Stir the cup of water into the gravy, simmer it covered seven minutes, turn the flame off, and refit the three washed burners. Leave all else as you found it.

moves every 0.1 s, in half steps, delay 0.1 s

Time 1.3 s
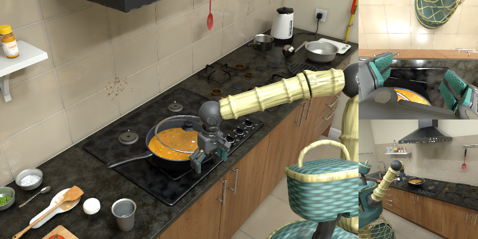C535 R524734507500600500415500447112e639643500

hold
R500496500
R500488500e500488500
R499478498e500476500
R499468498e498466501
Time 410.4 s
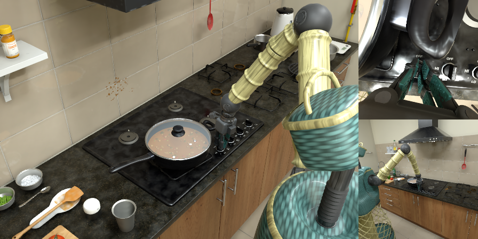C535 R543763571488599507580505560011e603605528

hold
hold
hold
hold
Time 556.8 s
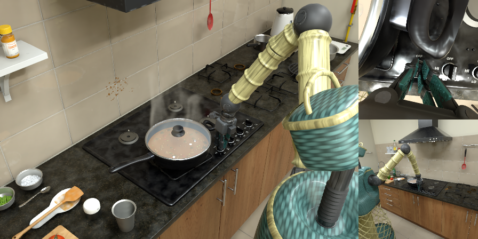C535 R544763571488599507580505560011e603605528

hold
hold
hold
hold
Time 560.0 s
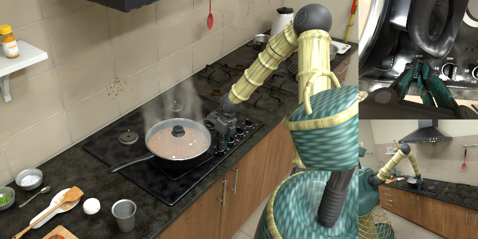C535 R544763571488599507580505560011e603605528

hold
hold
hold
hold
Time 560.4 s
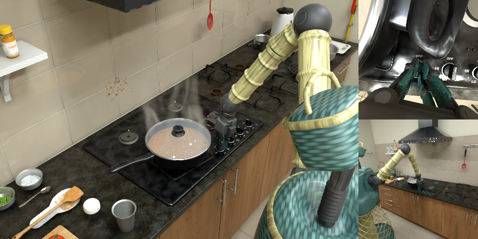C535 R544763571488599507580505560011e603605528

hold
hold
hold
hold
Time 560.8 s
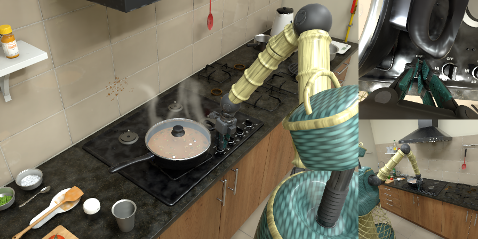C535 R544763571488599507580505560011e603605528

hold
hold
hold
hold
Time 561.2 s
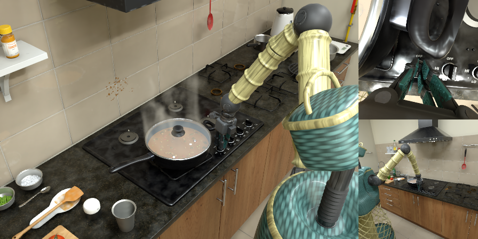C535 R544763571488599507580505560011e603605528

hold
hold
hold
hold
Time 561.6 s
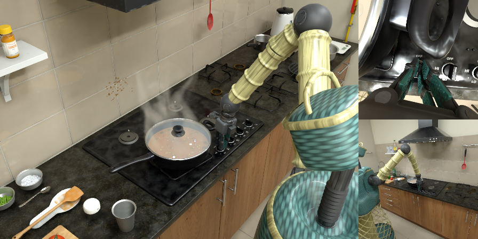C535 R544763571488599507580505560011e603605528

hold
hold
hold
hold
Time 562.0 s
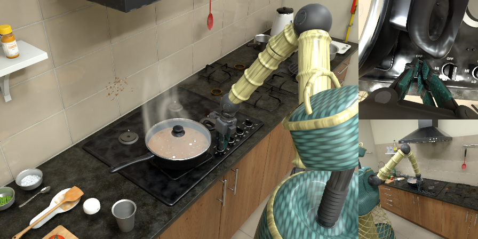C535 R544763571488599507580505560011e603605528

hold
hold
hold
hold
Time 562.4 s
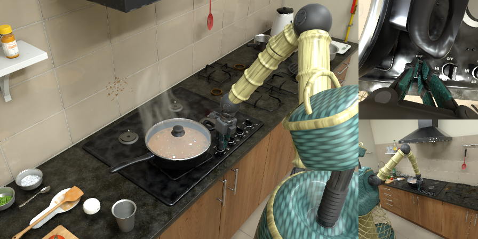C535 R544763571488599507580505560011e603605528

hold
hold
hold
hold
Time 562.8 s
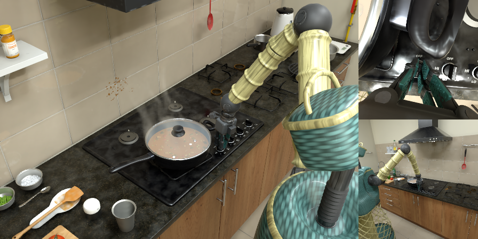C535 R544763571488599507580505560011e603605528

hold
hold
hold
hold
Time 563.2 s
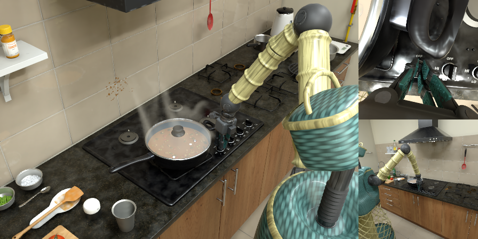C535 R544763571488599507580505560011e603605528

hold
hold
hold
hold
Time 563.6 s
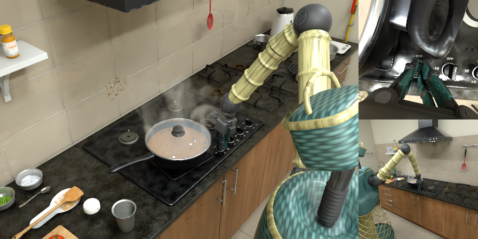C535 R544763571488599507580505560011e603605528

hold
hold
hold
hold
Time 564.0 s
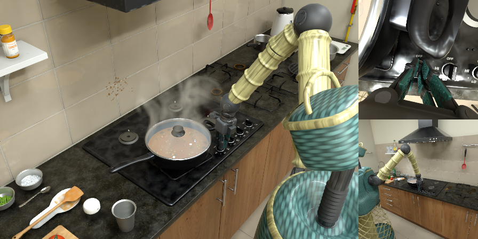C535 R544763571488599507580505560011e603605528

hold
hold
hold
hold
